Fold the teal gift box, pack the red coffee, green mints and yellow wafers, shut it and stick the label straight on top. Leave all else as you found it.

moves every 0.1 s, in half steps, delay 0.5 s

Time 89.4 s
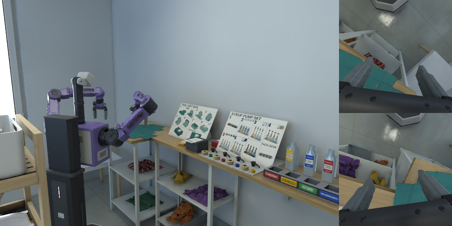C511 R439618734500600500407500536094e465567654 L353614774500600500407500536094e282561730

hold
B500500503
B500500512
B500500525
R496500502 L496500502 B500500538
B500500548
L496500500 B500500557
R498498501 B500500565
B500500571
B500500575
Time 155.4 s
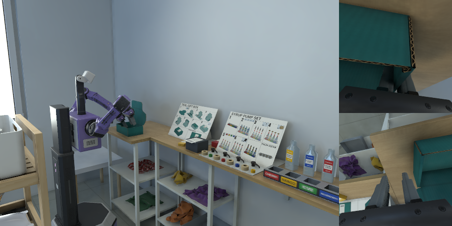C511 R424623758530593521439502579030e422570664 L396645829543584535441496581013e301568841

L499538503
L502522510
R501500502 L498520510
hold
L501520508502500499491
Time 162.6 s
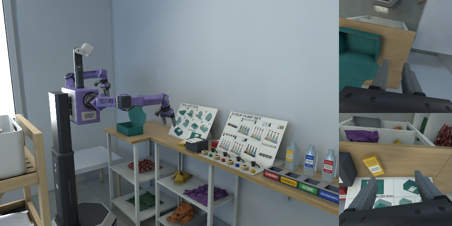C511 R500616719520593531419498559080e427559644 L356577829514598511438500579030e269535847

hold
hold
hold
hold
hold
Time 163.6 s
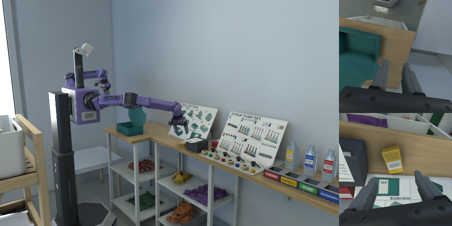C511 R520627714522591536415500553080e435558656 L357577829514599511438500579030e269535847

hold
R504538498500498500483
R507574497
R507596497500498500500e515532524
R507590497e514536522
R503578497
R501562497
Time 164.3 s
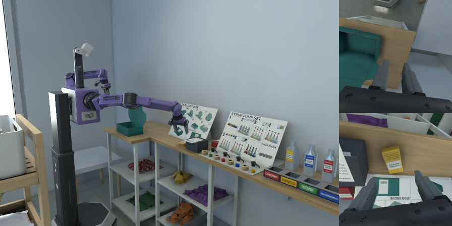C511 R520627714522590536415500553080e435558657 L357577829514598511438500579030e269535847

R500538500
hold
hold
R500500500500498500460
R500500500500498500460
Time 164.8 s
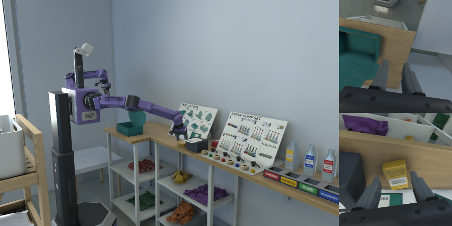C511 R521644713521591537414499552063e438564661 L357577829514599511438500579030e269535847

R500500500500500500460
R500500500500500500490
R500500500500500500490
R500500500500500500490
hold
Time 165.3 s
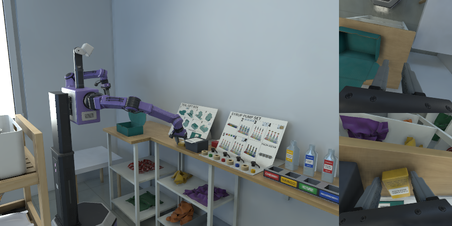C511 R521649713521590537414500551049e439566663 L357577829514598511438500579030e269535847

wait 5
R497498499
hold
hold
hold
R495458493
R491416484
R483376475
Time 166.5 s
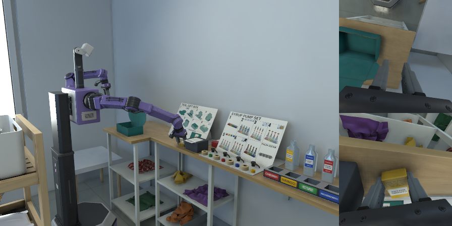C511 R521649713522590537414500551048e439566663 L357577829514598511438500579030e269535847

R472364469
R452378484500502500500
R430408504498506501500
R403448537499510503500
R382478559501512502500
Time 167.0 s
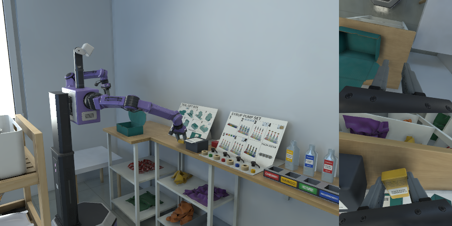C511 R520637711522590537414500551048e436561656 L357577829514599511438500579030e270535847

R366498574501514502500
R360502579500516500500
R358504580500516500500
R360504579501514502500
R360506579501514502500
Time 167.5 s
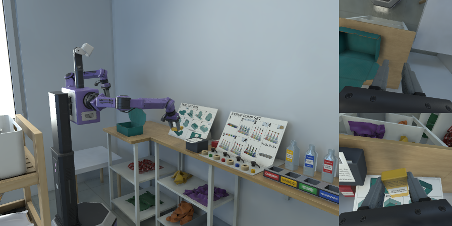C511 R503619714524591535417500556048e425563641 L357577829514599511438500579030e270535847

R360506579501514502500
R360506579501516502500
R362504580501514502500e548452558
R367504587501514502500
R372506593501512502500
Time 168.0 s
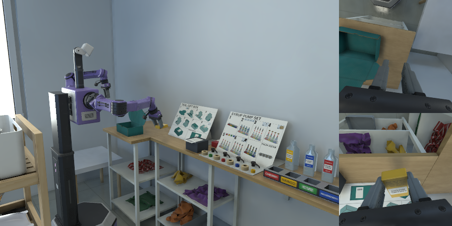C511 R474619729528590532424501565048e421567637 L357577829514599511438500579030e270535847

R381506603503510501500
R388504610502508499500
R396504618500506500500e527430693
R401506625501506502500e505448696
R403506630e484468689
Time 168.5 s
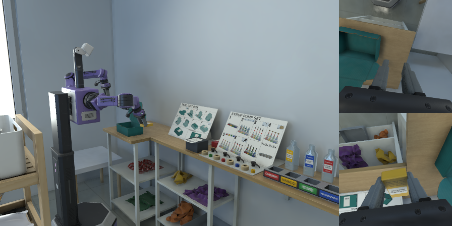C511 R444620748531591528433500574048e430558647 L357577829514598511438500579030e270535847

R406506633503504501500e466480682
R407504635503504501500e451494671
R409506634503504501500e440506656
R413510628503504501500e434516637
R423520615e433528618
